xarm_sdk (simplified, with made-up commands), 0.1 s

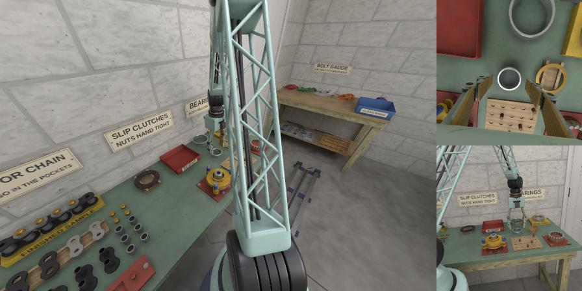R 540 -433 66, 0 0 -100, 0 -100 0, 97. Base. Camera 36 144 670, 51 -60 -61, -76 -65 0
arm.set_servo_cartesian([540.2, -432.6, 65.9, 180.0, -0.1, 0.0])
arm.set_gripper_position(468)
base.move(0.0, 0.0, 0.0)

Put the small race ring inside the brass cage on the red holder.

arm.set_servo_cartesian([541.7, -432.7, 52.0, 180.1, -0.1, 0.0])
base.move(0.0, -0.2, 0.0)
